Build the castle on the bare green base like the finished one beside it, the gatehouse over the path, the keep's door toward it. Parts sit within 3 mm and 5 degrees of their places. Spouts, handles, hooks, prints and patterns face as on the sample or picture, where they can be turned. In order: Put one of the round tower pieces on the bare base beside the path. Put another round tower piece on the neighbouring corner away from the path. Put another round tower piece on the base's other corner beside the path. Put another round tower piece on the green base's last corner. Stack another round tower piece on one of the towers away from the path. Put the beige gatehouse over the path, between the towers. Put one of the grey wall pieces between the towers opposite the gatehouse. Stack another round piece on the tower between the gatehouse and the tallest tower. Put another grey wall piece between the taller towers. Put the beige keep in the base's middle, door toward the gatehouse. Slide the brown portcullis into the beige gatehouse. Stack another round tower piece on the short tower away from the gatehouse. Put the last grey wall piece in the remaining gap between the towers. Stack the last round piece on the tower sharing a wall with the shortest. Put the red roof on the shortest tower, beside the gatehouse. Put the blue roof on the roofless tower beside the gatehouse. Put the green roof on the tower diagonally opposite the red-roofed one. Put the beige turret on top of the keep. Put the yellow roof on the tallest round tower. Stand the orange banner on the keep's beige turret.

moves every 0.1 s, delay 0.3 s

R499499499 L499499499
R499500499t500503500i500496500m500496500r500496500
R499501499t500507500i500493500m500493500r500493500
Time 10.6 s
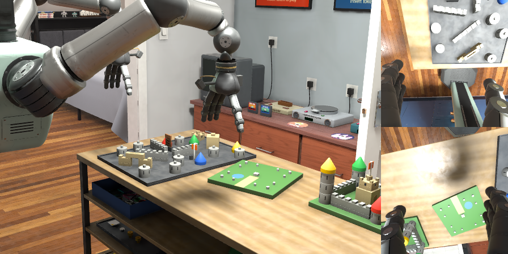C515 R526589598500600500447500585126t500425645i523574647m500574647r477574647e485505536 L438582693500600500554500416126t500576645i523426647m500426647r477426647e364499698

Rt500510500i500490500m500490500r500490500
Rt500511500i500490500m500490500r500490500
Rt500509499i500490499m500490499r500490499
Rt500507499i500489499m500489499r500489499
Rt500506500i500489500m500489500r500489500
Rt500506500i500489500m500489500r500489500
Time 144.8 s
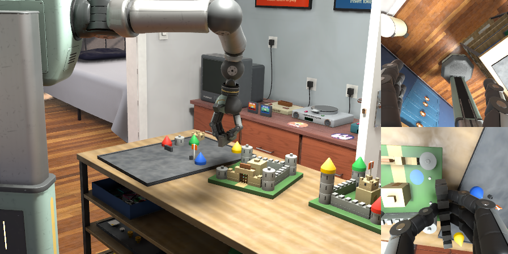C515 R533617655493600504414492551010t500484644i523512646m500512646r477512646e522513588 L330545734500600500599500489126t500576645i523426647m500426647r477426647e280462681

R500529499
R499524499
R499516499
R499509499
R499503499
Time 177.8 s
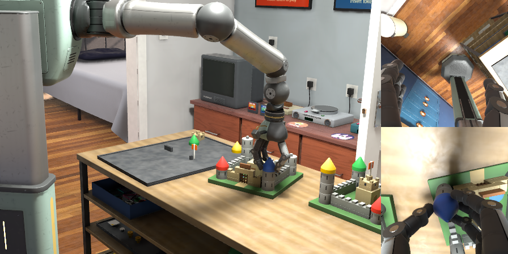C515 R564628613497600503426496568039t500473645i523519646m500530647r477516645e516517572 L330546735500600500599500489126t500576645i523426647m500426647r477426647e280462681

Rt500490500i500514500m500508499r500516500
R499497499t500489500i500518500r500517500
R499497499t500493501i500511501m500503500r500512501
R499493499t500497501i500504501m500499500
R499487499
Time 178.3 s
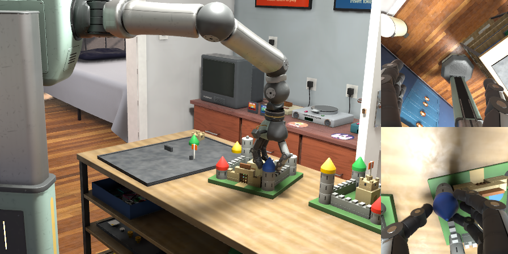C515 R564627613497600503426496568047t500470644i523525646m500535647r477523646e516516572 L330545735500600500599500489126t500576645i523426647m500426647r477426647e280462681

R498479501t500501500m500497500
R496474504i500499500e497495495
R491474513e499494498
R487479524e503490507
R482487535500499500500e507492515
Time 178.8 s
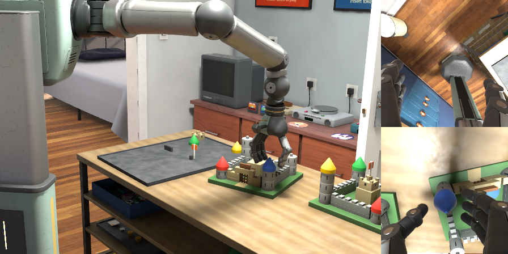C515 R564622613497600503426496568056t500463645i523535647m500537647r477535646e515515570 L330545735500600500599500489126t500576645i523426647m500426647r477426647e280462681

R478493543500498500500e508502517
R477498546500498500500 Le502502499
R475502547e512508526
R475504548500499500500e513507529
R476507546500498500500e512509533
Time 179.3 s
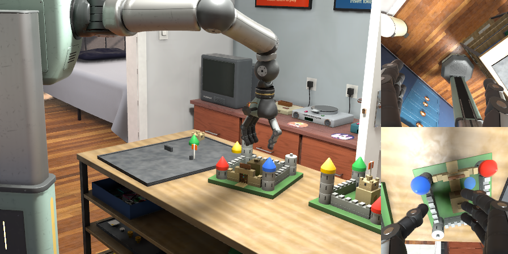C515 R557613628497600502426496567054t500464645i523535647m500535647r477535646e516512574 L330546735500600500599500489126t500576645i523426647m500426647r477426647e280463681

R476506546
R476506547500499500500
R475506547500498499500
R475506547
R476506546500499500500
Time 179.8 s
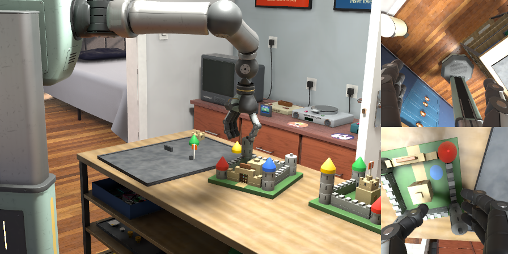C515 R546615652497600502424497565054t500464645i523535647m500535647r477535646e523516589 L330546735500600500599500489126t500576645i523426647m500426647r477426647e280462681

R476506546500498500500
R476506545
R476506546501499500500
R476506547501499499500e494505550
R477505546500498499500
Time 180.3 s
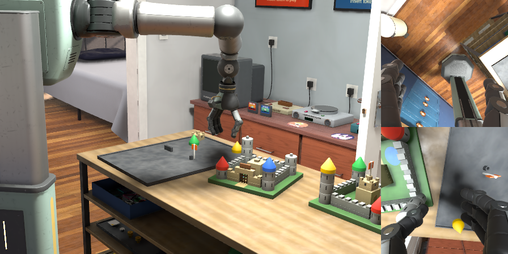C515 R532619681498600501422498562054t500464645i523535647m500535647r477535646e526519613 L330546735500600500599500489126t500576645i523426647m500426647r477426647e280462681

R476504547
R475506546500499500500
R476506545501498500500
R476506546
R479507541500499499500
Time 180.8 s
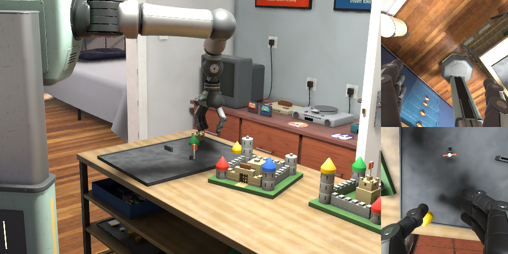C515 R520623707499600501420499560054t500464645i523535647m500535647r477535646e522523639 L330546735500600500599500489126t500576645i523426647m500426647r477426647e279462681

R481509536500499499500
R485511527
R489511519
R494509510501499500500
R497507503
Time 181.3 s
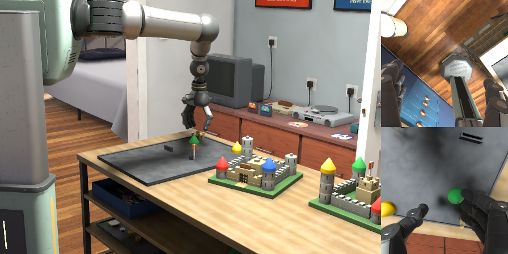C515 R509628731499600500419499558054t500464645i523535647m500535647r477535646e511527662 L330546735500600500599500489126t500576645i523426647m500426647r477426647e279462680

hold
R499500499
hold
hold
hold
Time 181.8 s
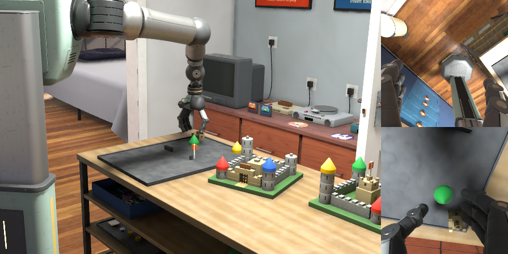C515 R506633737499600501418499557054t500464645i523535647m500535647r477535646e506531668 L330545735500600500599500489126t500576645i523426647m500426647r477426647e279462680

hold
R500499498
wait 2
R499498499
hold
R499499499
R499503499
R499508499
R499515499e492506508
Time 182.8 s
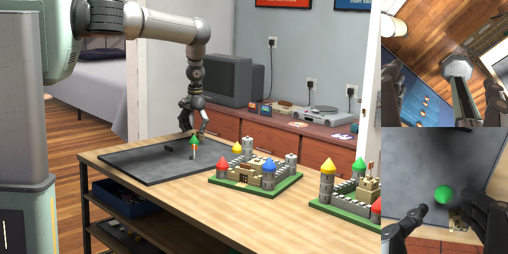C515 R507632736499600501418499558054t500464645i523535647m500535647r477535646e506531668 L330546735500600500599500489126t500576645i523426647m500426647r477426647e279462680

R500521498
R499520498
R499516498t500502500i500498500m500498500r500498500
R500510499t500505500i500495500m500494500r500495500
R500506499t500509500i500491500m500491500r500492500
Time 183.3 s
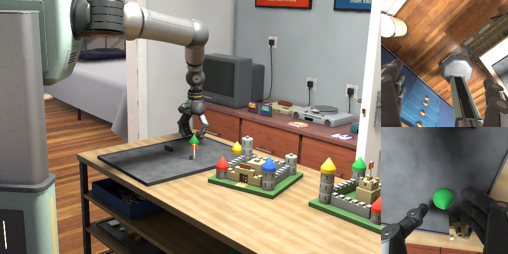C515 R506639737499600501418498558054t500464645i523535647m500535647r477535646e504533670 L330545735500600500599500489126t500576645i523426647m500426647r477426647e279462680

R499502499t500511500i500489500m500489500r500489500
Rt500512500i500488500m500488500r500488500
Rt500503500i500488500m500499500r500488500
Rt500499500i500488500r500488500
Rt500507498i500499499m500493498r500500499
